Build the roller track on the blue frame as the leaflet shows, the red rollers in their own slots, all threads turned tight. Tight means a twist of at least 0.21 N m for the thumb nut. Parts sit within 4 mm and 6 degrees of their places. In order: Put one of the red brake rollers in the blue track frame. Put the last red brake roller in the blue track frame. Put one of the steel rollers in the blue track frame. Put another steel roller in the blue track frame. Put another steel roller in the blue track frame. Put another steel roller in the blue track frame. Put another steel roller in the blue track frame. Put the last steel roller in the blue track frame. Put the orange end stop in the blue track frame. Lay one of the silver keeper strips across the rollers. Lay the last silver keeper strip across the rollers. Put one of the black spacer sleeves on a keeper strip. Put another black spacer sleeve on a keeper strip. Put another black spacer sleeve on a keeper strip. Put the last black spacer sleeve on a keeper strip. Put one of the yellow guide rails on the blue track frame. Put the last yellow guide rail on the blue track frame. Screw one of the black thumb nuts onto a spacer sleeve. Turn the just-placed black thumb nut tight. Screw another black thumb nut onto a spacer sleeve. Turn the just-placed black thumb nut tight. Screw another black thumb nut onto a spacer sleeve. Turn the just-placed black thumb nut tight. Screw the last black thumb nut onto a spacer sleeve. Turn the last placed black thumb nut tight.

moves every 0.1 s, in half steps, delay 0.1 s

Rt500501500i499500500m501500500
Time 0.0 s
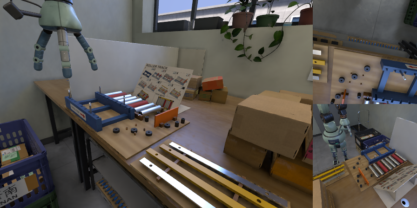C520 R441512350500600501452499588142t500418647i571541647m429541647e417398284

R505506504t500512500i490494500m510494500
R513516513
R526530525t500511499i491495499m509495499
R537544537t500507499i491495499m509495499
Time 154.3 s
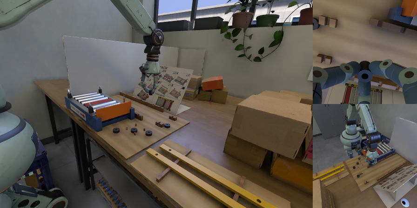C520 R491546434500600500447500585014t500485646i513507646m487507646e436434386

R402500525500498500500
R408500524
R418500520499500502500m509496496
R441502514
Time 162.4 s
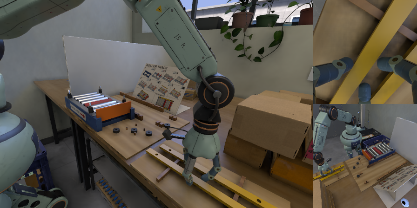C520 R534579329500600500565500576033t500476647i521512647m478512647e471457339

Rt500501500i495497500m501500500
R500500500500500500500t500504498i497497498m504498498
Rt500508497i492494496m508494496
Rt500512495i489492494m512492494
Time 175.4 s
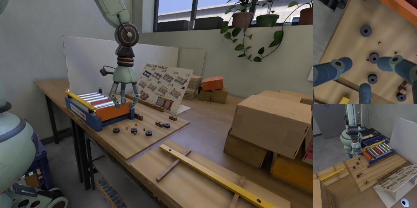C520 R477549384497600500566502575040t500472646i524514646m476514646e429418364

R594502444498500496500
R593500446
R593500446500500497500
R593502446
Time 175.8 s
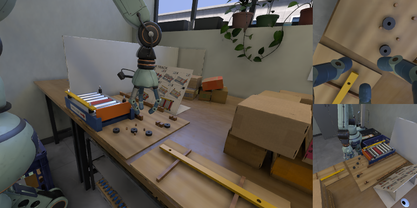C520 R497549372498600499566502575040t500472646i524514646m476514646e440424360

R593506446501500496500
R589512448
R570532459
R551554471
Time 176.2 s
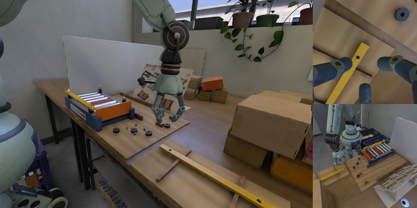C520 R516552361499600500566500575040t500472646i524514646m476514646e451432355

R527554485
R508540496
R500520500
hold
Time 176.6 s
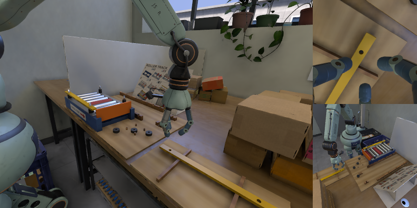C520 R519561359500600500566501575040t500472646i524514646m476514646e457438355

hold
hold
R512506491
R523512480500498500500
R540520465
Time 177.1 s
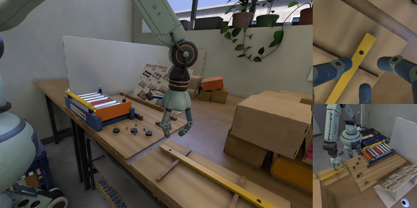C520 R521562358500600500566500576040t500472646i524514646m476514646e459440354

R556526455
R566532445
R570534440
R568534442
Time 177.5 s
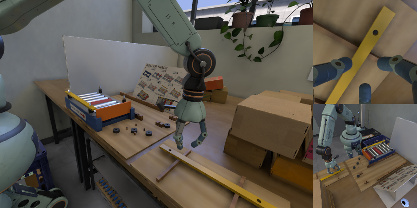C520 R533568347499600500565501576040t500472646i524514646m476514646e468452347

R561534448
R545534462
R528532477
R514528488
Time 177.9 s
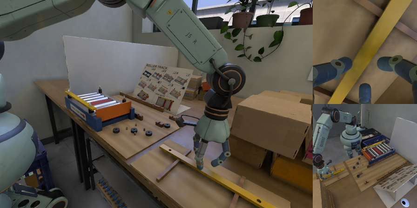C520 R545575337499600500565501576040t500472646i524514646m476514646e474464342

R504524495t500506500i496498500m504497500
R500514500501502498500t500510500m508495500
R499506502t500505500i496498500m505497500
Rt500499500i496497500m499500500
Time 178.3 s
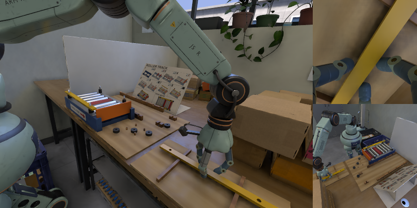C520 R546579336500600500566500576031t500477647i522513647m480512647e475467341

Ri495497500m498500500
Ri495497500
Rt500504499i497498499m504497499
Rt500509497i494496496m509495496
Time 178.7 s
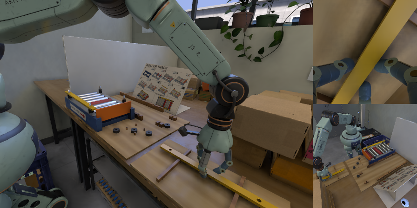C520 R546579336500600500566500576031t500475647i518511647m479512647e475467342

Rt500512496i490493494m513492494
R500498500i490493494
R500482500t500512495i492492495m507493496
R500462500i493493496m507494496
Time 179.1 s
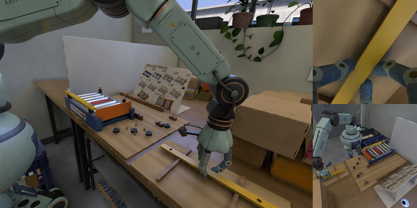C520 R546579336500600500566500576022t500477647i513510644m486511644e475466342

R500438500t500511496
R500420500
R496412502
R490412510
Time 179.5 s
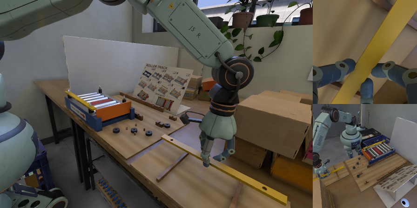C520 R546564336500600500566500575020t500477647i512510644m488510644e470456342

R477424530
R459440549
R443464567
R434486578
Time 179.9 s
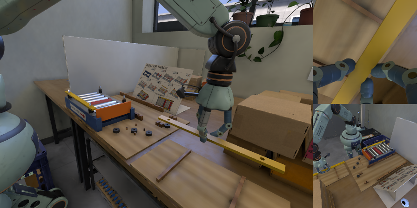C520 R539549344501600500566499575020t500477647i512510644m488510643e462443347

R430496583i496493497m504494498
R429498584
R428500583
R429500581
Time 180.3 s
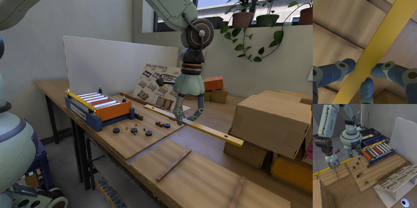C520 R524548362501600500566500575020t500477647i512510644m488510644e453434356

R430500583
R429500584
R428498583499502502500
R430498583
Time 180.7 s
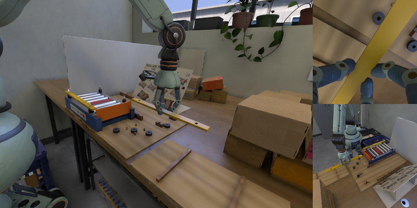C520 R508549381501600500566500575020t500477647i512510644m488510644e444428364

R430500583
R430500583
R429500581
R430500583
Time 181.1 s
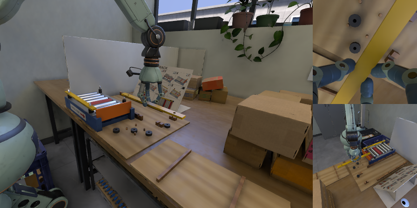C520 R495549397500600499566500575020t500477647i512510644m488510644e438426370

R429500584
R430498583
R430500583
R430500583
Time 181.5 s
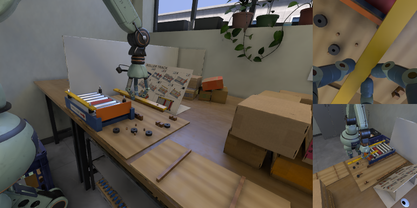C520 R478549417500600499566500575020t500477647i512510644m488510644e429425379

R430500583500502500500
R430500583i495494497m505494497
R429500584
R430500583
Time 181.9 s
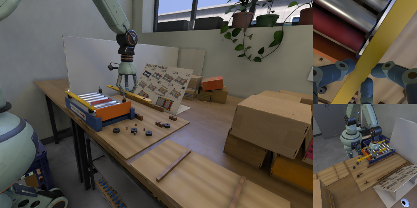C520 R464549433500600499567500574020t500477647i512510644m488510644e425426385

R430500580
R430500583
R434500578
R440500570
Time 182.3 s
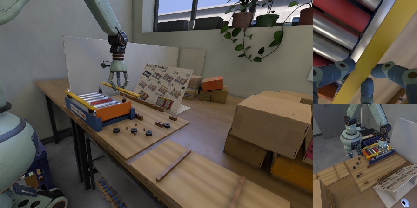C520 R447549454500600499567501574020t500477647i511510644m488510644e418430395

R460508548
R478512528503500500500
R491508511
R498502503
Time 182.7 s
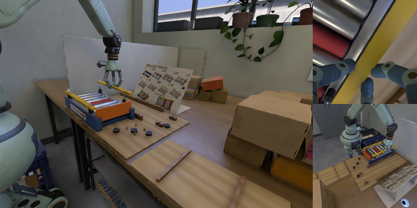C520 R439550463500600500567500574020t500477647i511510644m489510644e415433400

hold
hold
R496498492498500506500
R492500484499500512500
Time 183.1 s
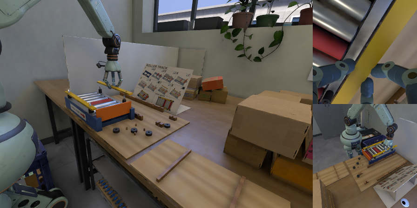C520 R439550462499600499567501574020t500477647i511510644m489510644e416433399

R495504484500500513500
R497506488500500510500
R498508493499500507500
R497508498
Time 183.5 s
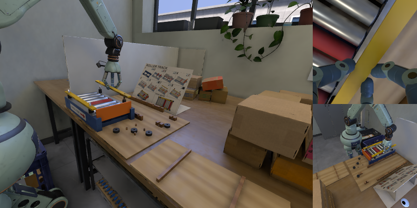C520 R437552460491600500567506574020t500477647i511510644m489510644e417433399

R499506502
R499502504502500501500
R498502503
R496502502
